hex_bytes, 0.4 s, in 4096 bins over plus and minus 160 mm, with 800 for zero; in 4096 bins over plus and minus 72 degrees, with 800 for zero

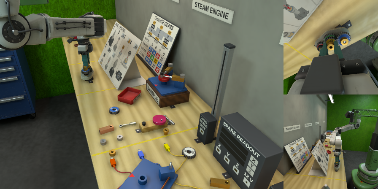R -337 595 1288, 0 100 0, -8 0 -100, 23. Base. Camera 683, 0 54 84, 100 0 0

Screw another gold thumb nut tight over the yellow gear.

800803830800800800DE7800800800
